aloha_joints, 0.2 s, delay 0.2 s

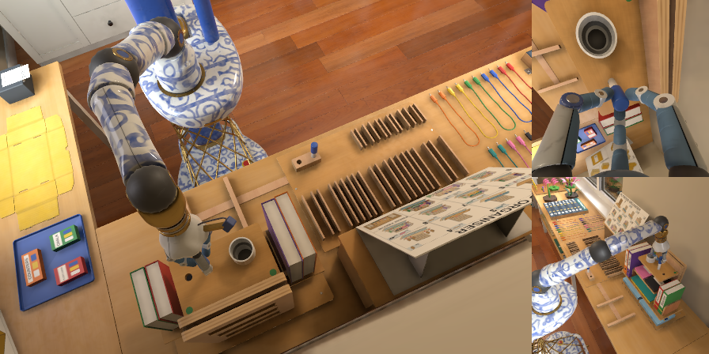R joints 30 54 56 46 135 -81 -128, 705 -106 394, 25 -2 -97, 69 -70 19, 19, tips 0 -19 146, 14 8 145, -15 7 145. Torso joints 581. Base. Camera 928 16 1129, -42 9 -90, 39 92 -9
[0.522, 0.940, 0.981, 0.804, 2.350, -1.406, -2.237, 0.13, 0.000, -0.019, 0.146, 0.014, 0.008, 0.145, -0.015, 0.007, 0.145, 0.581, 0.000, 0.000, 0.000]

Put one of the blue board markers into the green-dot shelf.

[0.535, 0.944, 0.980, 0.839, 2.346, -1.377, -2.224, 0.03, 0.000, -0.013, 0.143, 0.009, 0.004, 0.143, -0.009, 0.003, 0.142, 0.581, 0.000, 0.000, 0.000]
